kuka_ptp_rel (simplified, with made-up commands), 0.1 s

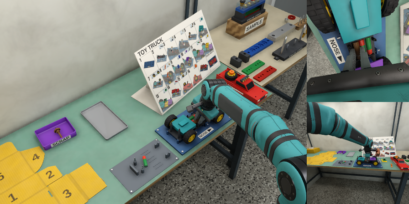R joints 13 0 112 8 54 60, 677 -122 49, 25 5 -97, 94 21 26, 13. Camera -89 504 1098, 64 -33 -70, -47 -88 -1

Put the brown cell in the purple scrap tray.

PTP_REL {A1 0.01, A2 -0.17, A3 -0.38, A4 -0.05, A5 0.53, A6 0.08}
GRIP(7.8)
